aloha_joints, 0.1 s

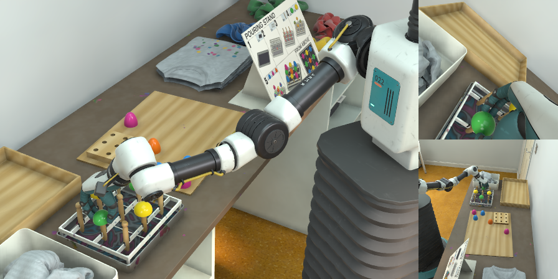R joints 59 -10 37 -38 -77 65, 691 -210 100, 0 0 -100, 58 -81 0, 32, tips 15 22 124, 24 69 125, 6 69 125, -10 43 56, -22 42 50. Torso joints 340. Base. Camera 921 855 1025, -36 -75 -56, -90 43 0
[1.028, -0.170, 0.640, -0.670, -1.339, 1.139, 0.33, 0.015, 0.022, 0.124, 0.024, 0.069, 0.125, 0.006, 0.069, 0.125, -0.010, 0.043, 0.056, -0.022, 0.042, 0.050, 0.340, 0.000, 0.000, 0.000]

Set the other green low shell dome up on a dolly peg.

[1.028, -0.170, 0.640, -0.670, -1.340, 1.139, 0.37, 0.015, 0.019, 0.124, 0.024, 0.072, 0.125, 0.006, 0.072, 0.125, -0.010, 0.043, 0.056, -0.021, 0.042, 0.051, 0.340, 0.000, 0.000, 0.000]
